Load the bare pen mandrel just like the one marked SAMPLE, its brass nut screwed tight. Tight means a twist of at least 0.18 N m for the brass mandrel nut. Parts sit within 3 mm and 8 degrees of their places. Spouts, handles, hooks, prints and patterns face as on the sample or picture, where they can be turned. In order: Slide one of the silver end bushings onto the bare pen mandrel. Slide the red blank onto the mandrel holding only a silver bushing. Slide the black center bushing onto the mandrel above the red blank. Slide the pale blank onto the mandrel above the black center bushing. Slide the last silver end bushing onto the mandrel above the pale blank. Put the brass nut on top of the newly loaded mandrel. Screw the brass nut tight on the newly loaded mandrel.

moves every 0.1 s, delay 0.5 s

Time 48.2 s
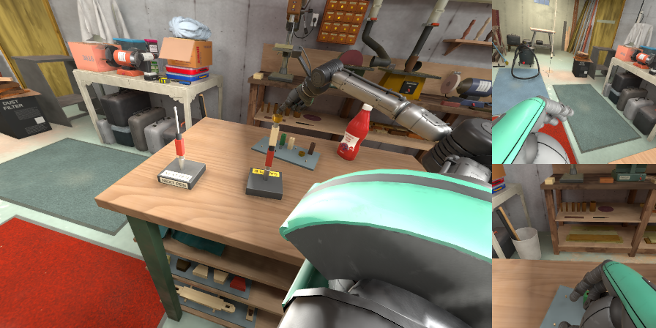C534 R541552421448581526547502588017t515524624i515569626m507543574r490540566l479539559e596529312 L416520278511566575595515473096t515512623i521394624m504394625r487393622l472396602e396543176 E448530

R514539509
R506530505
R503520502
R501510500
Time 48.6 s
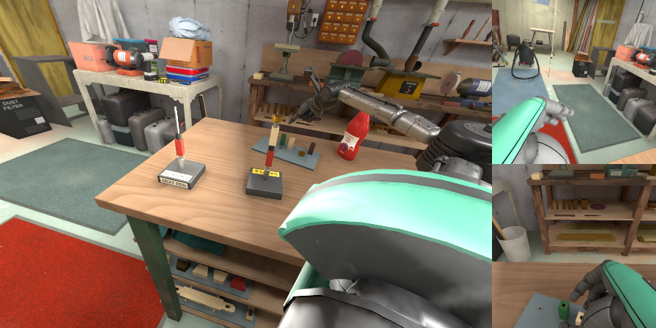C534 R557565431450582527550502587017t515524624i515569626m507543574r490540566l479539559e594530314 L416520278511566575595515473096t515512623i521394624m504394625r487393622l472396602e396543176 E448530

hold
hold
hold
R499507500
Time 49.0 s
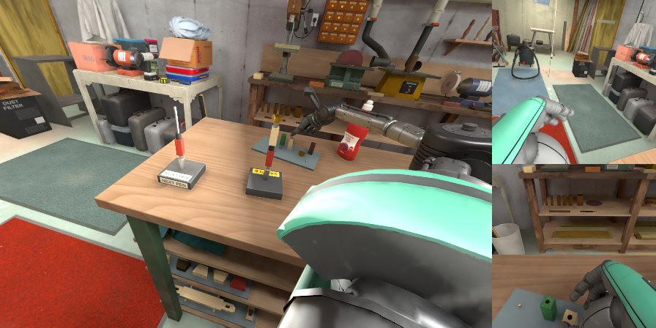C534 R562579435451583528552501586017t515524624i515569626m507543574r490540566l479539559e593532317 L416520278511566575595515473096t515512623i521394624m504394625r487393622l472396602e396543176 E448530

R499514500
R500516500
R500513500
R500508499
hold
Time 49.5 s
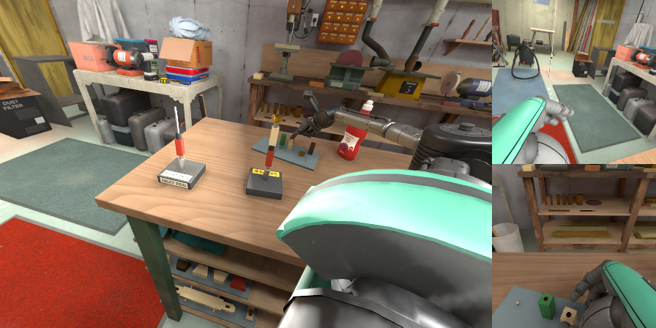C534 R562581435451583528552501585017t515524624i515569626m507543574r490540566l479539559e593532317 L416520278511566575595515473096t515512623i521394624m504394625r487393622l472396602e396543176 E448530

hold
hold
Rt500503500i500496500
Rt500505500i500494500
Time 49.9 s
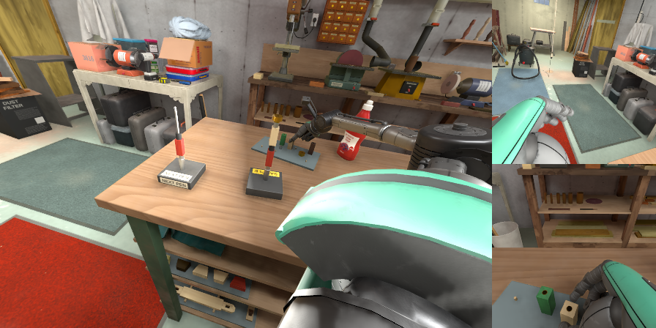C534 R562587435451583528552501586017t515524624i515569626m507543574r490540566l479539559e592532318 L416521278511566575595515473096t515512623i521394624m504394625r487393622l472396602e396543176 E448530

Rt500505500i500494500
Rt500505500i500493500
Rt500504500i501493500
Rt500502500i501495500
Rt500504499i501495498m500500499r500500499
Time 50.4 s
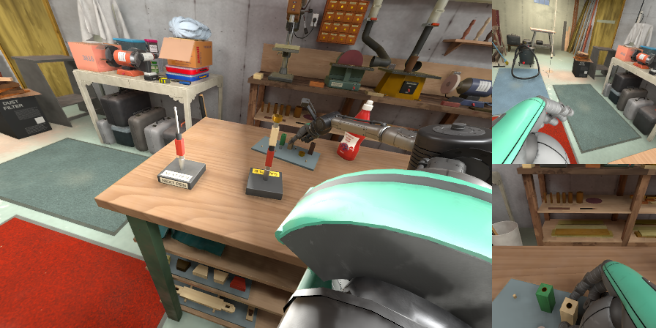C534 R562588434451583528552501585016t515525624i515569626m507543574r490540566l479539559e592532318 L416521278511566575595515473096t515512623i521394624m504394625r487393622l472396602e396543176 E448530

Rt501506498i501494497m500500497r500500497l501500497
Rt501509498i501493498
Rt501509498i501492498m500500497r500500497
Rm500500497r500500497l500500498
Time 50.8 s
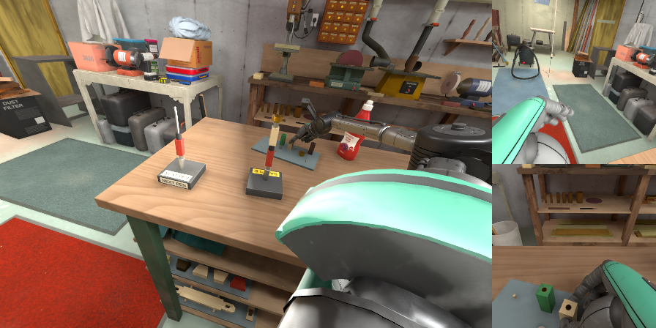C534 R562587434451583528552501585008t515529625i515562626m507543574r490540566l479539559e592532318 L416521278511566575595515473096t515512623i521394624m504394625r487393622l472396602e396543176 E448530

hold
Rm500500497r500501498l500501498
hold
R500495500
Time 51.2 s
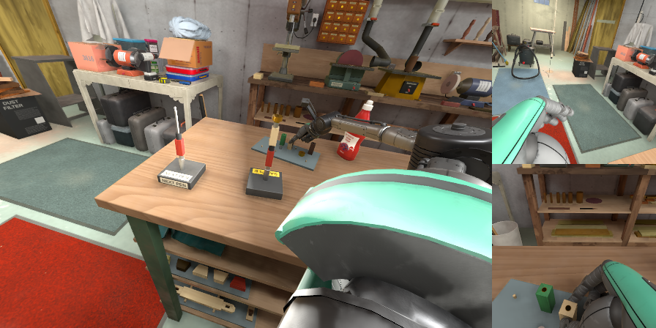C534 R562587434451583528552501585007t515530624i516561626m507544572r490540564l479539557e592532318 L416521278511566575595515473096t515512623i521394624m504394625r487393622l472396602e396543176 E448530

R500488500m500500498r499501499l500501499
R498482498
R493480495
R483478490e505499494
R473475485500498500500
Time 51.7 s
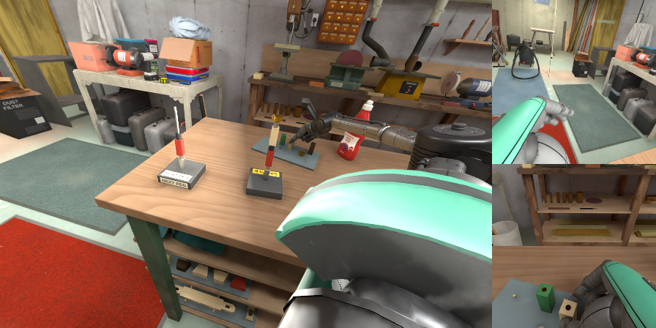C534 R562587434451583528552501585007t515530625i516561626m507544568r490540560l479540555e592532318 L416521278511566575595515473096t515512623i521394624m504394625r487393622l472396602e396543176 E448530

R464473480500497500500
R458473476500495500500
R456474474499495500500
R455474474499494500500
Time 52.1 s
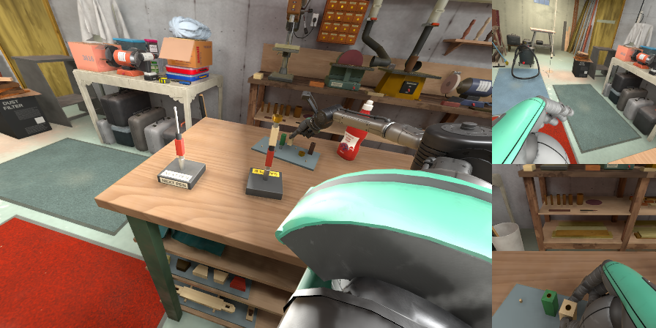C534 R560581433451583528552501585007t515530625i516561626m507544566r490541559l478541554e593531317 L416520278511566575595515473096t515512623i521394624m504394625r487393622l472396602e396543176 E448530

R455475475500494500500
R455476475500493500500
R455477474500493500500e496504506
R454476474499493501500
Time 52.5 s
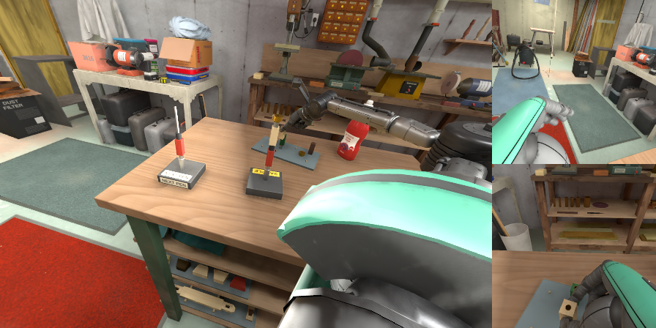C534 R545570425450583527548501588007t515530625i516561626m507544566r490541559l478541554e595530313 L416520278511566575595515473096t515512623i521394624m504394625r487393622l472396602e396543176 E448530

R454476474500493501500
R454477474500493500500
R454478474500493500500
R454478474499493500500
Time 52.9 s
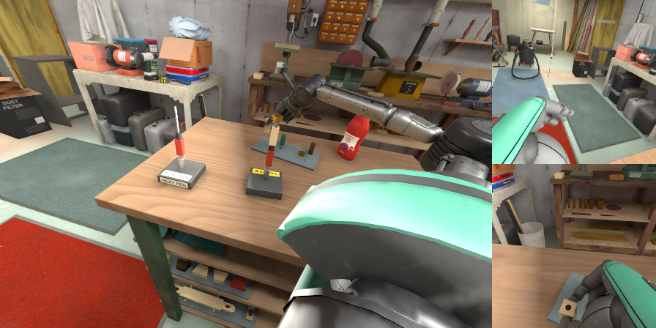C534 R527560414449583522541501591007t515530625i516561626m507544566r490541559l478541554e595529313 L416520278511566575595515473096t515512623i521394624m504394625r487393622l472396602e396543176 E448530

R454478475499493500500
R454478475500493500500
R454478474500493501500
R454478473500494500500
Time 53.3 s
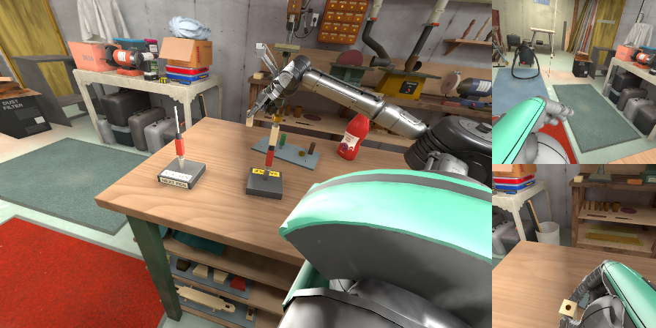C534 R509550404447583518532501595007t515530625i516561626m507544566r490541559l478541554e592530318 L416520278511566575595515473096t515512623i521394624m504394625r487393622l472396602e396543177 E448530

R454479474500494500500
R453479474500494500500
R455481475500495500500e458502520
R458483476500496500500e460498516
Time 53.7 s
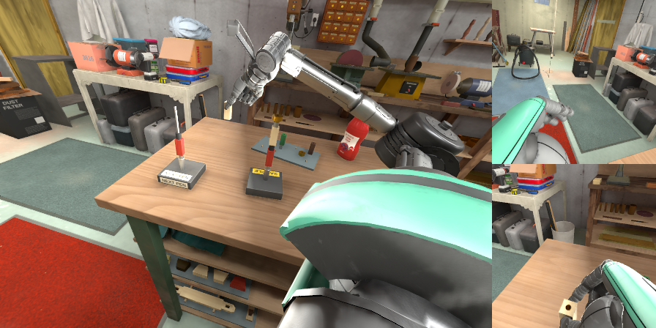C534 R490541393446583512523501597007t515530625i516561626m507544566r490541559l478541554e583533326 L416520278511566575595515473096t515512623i521394624m504394625r487393622l472396602e396543176 E448530

R466486480
R476492485
R486496492500500501500
R494499497
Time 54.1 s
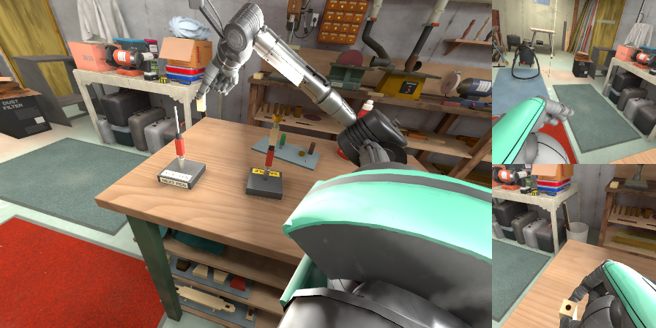C534 R471532382445583508515501599007t515530625i516561626m507544566r490541559l478541554e569536336 L416520278511566575595515473096t515512623i521394624m504394625r487393622l472396602e396543176 E448530

hold
hold
hold
R501501499498499501500
